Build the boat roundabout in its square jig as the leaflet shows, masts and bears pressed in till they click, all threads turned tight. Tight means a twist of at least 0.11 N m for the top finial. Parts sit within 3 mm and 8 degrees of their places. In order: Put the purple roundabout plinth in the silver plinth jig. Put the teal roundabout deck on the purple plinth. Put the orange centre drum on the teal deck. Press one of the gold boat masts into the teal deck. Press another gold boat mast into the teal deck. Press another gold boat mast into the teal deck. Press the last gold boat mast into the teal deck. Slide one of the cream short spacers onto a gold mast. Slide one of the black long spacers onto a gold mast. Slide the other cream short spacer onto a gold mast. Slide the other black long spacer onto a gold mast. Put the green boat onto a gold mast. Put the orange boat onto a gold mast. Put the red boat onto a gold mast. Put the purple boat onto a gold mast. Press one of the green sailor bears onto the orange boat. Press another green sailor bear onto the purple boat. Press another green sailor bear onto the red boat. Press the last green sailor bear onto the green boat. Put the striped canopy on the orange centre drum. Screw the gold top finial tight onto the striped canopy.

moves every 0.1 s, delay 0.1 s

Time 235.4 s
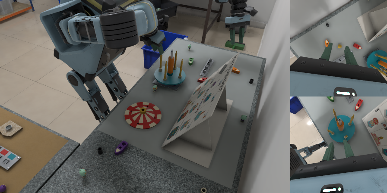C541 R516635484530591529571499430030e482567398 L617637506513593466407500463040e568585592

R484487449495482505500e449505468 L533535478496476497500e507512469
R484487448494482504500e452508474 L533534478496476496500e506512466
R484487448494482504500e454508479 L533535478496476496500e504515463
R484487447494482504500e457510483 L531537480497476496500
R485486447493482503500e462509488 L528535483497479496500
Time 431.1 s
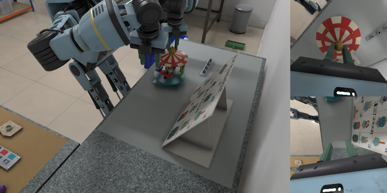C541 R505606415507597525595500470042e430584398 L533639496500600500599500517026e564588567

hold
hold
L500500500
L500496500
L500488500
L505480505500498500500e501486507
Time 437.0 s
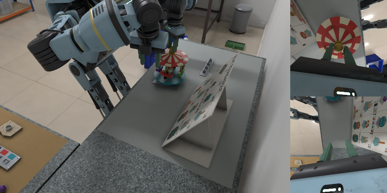C541 R504606415507597525595500470042e430584398 L532639496500600500451500587027e564580567

hold
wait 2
L500500500500521500500
L500500500500543500500
L500500500500552500500
L500500500500552500500
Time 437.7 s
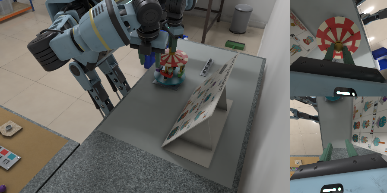C541 R504606415507597525595500470042e430584398 L532639496500600500479500598027e564581567

L500500500500553500500e500503499
L500500500500554500500
L500500499500554500500
L500501499500553500500
L500501499500553500500
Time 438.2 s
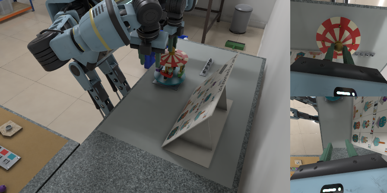C541 R504606415507597525595500470042e430584398 L532639497500600500567500574027e564584567

L499501500500550500500e500502500
L499500500500533500500
hold
hold
hold
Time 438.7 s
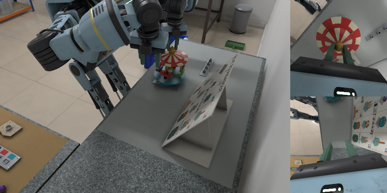C541 R505606415507597525595500470042e430584398 L532639497500600500599500517026e564585567

L500500500500501500512
hold
hold
hold
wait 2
L500493500
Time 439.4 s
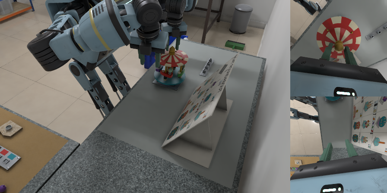C541 R504606415507597525595500470042e430584398 L532639497500600500599500516038e564585567

L502484502500499500500
L510477510500493500500
L519475520500486500500
L527476529500479501500
L533478535500474501500
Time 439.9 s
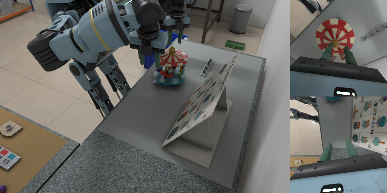C541 R504606415507597525595500470042e430584398 L536630501500600500597500526038e565581572

L536481538500472500500e504489547
L536483538501472500500
L536484539501472500500
L536485539501471500500
L536485539500471500500
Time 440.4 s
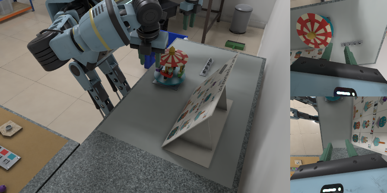C541 R504606415507597525595500470042e430584398 L555620521500600500572500570038e567577596

L536484539500472500500e493494537
L536484539501472500500
L536485538501472500500
L534486536501474500500
L531487533500477499500
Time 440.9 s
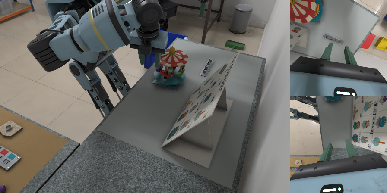C541 R504606415507597525595500470042e430584398 L574611542499600500526500597038e563575616

L523490524500485499500
L515494516501492500500
L507497507501497500500
hold
hold
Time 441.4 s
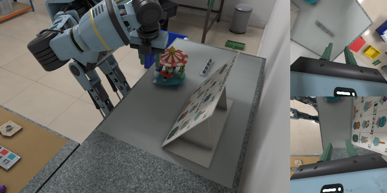C541 R504606415507597525595500470042e430584398 L585607553499600500501500600038e561575623

hold
hold
hold
hold
hold
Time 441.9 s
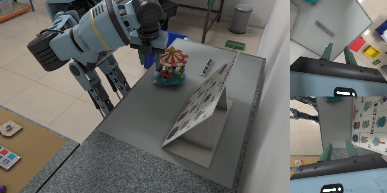C541 R504606415507597525595500470042e430584398 L585607553499600500501500600038e561575623

hold
hold
hold
hold
hold
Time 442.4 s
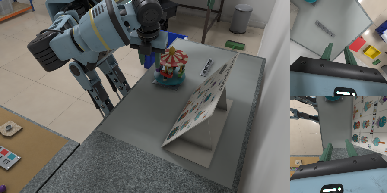C541 R504606415507597525595500470042e430584398 L585607553499600500501500600038e561575622

done
